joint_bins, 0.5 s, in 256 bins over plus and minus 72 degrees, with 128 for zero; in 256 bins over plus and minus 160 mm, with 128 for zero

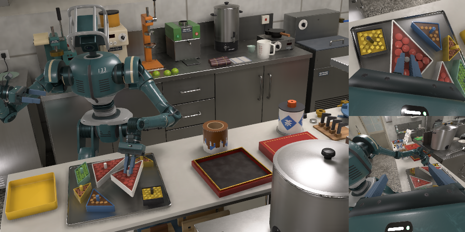R joints 55 43 -18 97 -51 87 -49, 431 -154 385, -13 96 -24, 98 16 10, 110. L joints 40 38 -34 95 -139 72 18, 605 240 95, 61 -15 -78, -24 -97 1, 13. Torso joints 425. Base. Camera 1985 559 1008, -90 -7 -43, -5 100 -6

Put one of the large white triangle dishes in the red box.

128 128 128 128 128 128 128 255 124 139 136 143 118 146 158 0 128 128 128 128
